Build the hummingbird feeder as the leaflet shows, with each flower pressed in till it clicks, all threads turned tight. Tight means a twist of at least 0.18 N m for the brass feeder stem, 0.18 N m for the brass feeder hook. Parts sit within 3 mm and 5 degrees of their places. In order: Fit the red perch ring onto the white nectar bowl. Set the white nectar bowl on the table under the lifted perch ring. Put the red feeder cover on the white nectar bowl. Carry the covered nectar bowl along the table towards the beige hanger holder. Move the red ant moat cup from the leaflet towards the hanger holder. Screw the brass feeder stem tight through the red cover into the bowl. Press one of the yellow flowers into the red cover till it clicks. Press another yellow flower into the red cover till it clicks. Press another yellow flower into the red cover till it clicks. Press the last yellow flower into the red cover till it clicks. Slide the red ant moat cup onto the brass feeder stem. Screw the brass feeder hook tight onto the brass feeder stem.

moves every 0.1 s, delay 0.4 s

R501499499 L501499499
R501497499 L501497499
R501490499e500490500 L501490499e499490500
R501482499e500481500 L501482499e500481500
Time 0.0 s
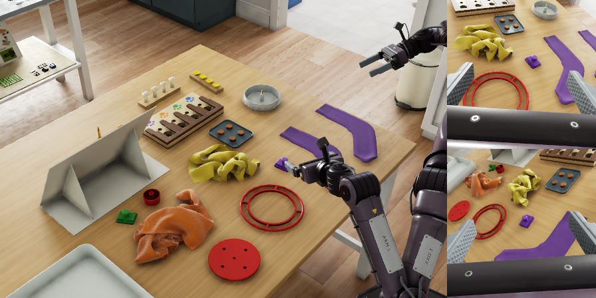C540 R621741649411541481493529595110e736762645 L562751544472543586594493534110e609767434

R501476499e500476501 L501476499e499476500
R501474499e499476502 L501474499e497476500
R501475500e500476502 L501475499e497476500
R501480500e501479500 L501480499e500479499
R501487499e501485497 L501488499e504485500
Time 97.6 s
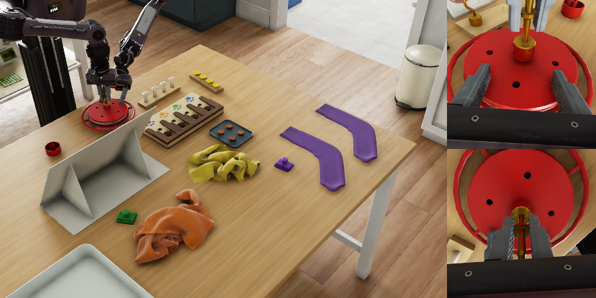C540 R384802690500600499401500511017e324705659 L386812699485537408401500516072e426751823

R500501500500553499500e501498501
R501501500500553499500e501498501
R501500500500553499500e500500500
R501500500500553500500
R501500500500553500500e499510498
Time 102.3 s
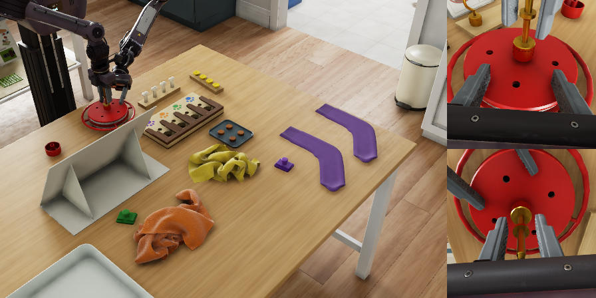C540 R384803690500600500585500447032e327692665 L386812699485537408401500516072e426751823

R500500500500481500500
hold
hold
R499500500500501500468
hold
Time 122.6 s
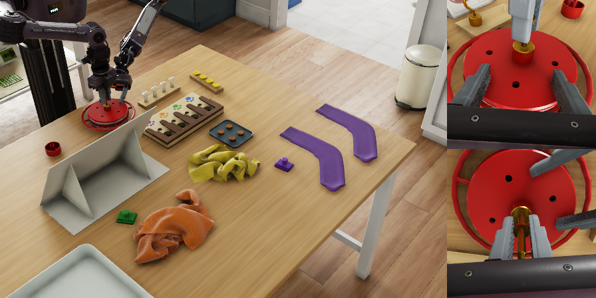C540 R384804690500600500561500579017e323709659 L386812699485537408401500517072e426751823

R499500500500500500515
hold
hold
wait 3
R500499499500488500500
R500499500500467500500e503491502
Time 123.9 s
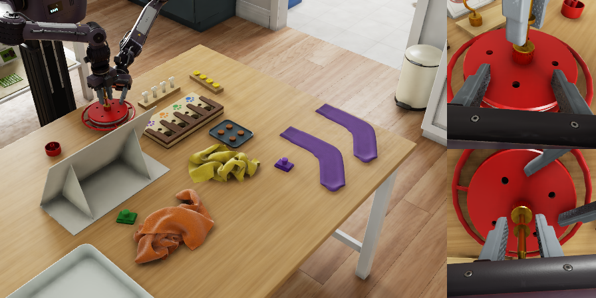C540 R384804690500600500557500582032e323709659 L386812699485537408401500516072e426751823

R499500499500448500500
R500499500500448500500
R500500500500448500500e505487506
R499500499500448500500
R499500500500448500500
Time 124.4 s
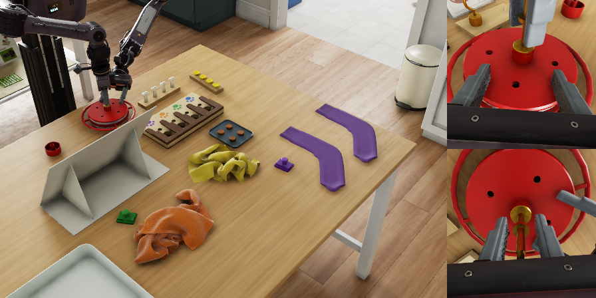C540 R384804690500600500462500593032e325703661 L386812699485537408401500516072e426751823

R499500500500449500500e505487507
R499499499500449500500
R500499500500448500500e502496503
R499500500500448500500e499505498
R499500499501448500500
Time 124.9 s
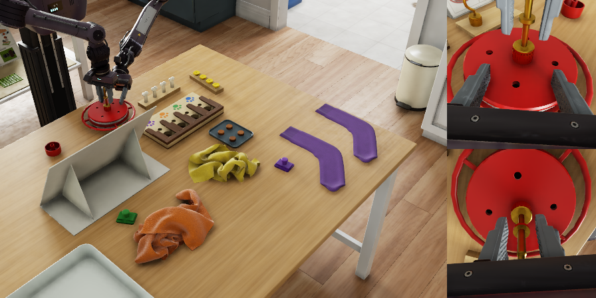C540 R384804690500600500402500519032e327696663 L386812699485537408401500516072e426751823

R499500499500448500500e501501500
R500500500500448500500
R499500500500448500500e501502500
R500500500500448500500
R499500500500449500500e500501500
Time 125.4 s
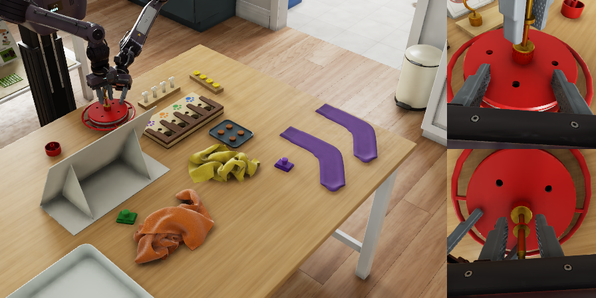C540 R384804690500600500430500428032e328693665 L386812699485537408401500516072e426751823

R499500500500449500500e500502500
R499500500500448500500e500504499
R500500499500448500500
R500500499500448501500e501501500
R499500500500448501500
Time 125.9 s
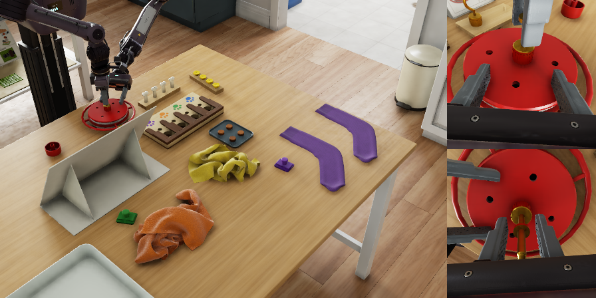C540 R384804690500600499522499402032e328693665 L386812699485537408401500517072e426751823

R499500500501448500500e499500499
R500499500501448500500
R499500500500449500500
R499500500500460500500
R499500500500481500500
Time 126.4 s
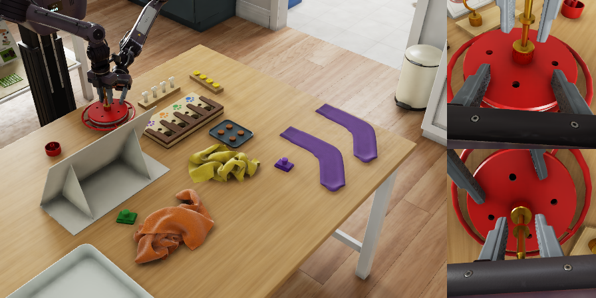C540 R384804690500600499594500465032e328692665 L386812699485537408401500517072e426751823

hold
hold
R499500499500500500468
hold
hold
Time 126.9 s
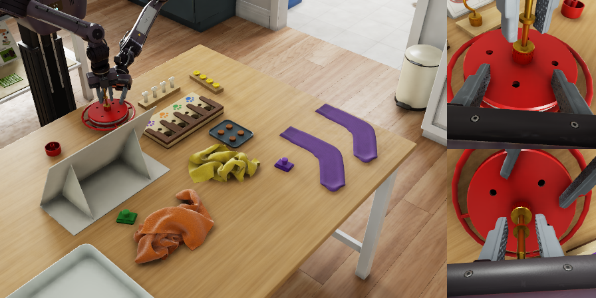C540 R384804690500600500592500539032e329689667 L386812699485537408401500516072e426751823

hold
hold
hold
R500500500500511500500
R500500500500531500500
R500500500500544500500
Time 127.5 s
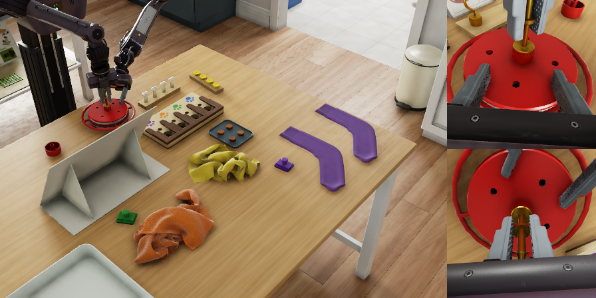C540 R384804690500600500592500540017e329689667 L386812699485537408401500516072e426751823

R500500500500547500500
R500500500500547500500
R499500500500548500500
R499500500500548500500
R499500500500547499500
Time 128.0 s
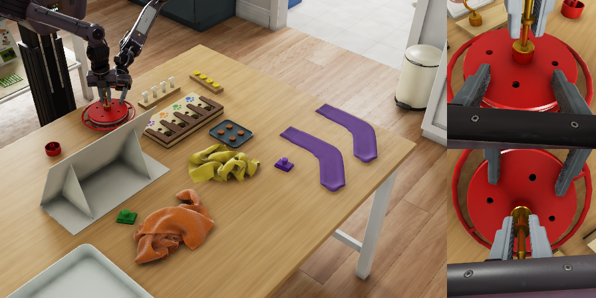C540 R384804690500600500600500501017e328692665 L386812699485537408401500517072e426751823

R500500500500547499500
R500500500500548500500
R500500500500548500500
R499500500500548500500e499509498
R499500500500547499500
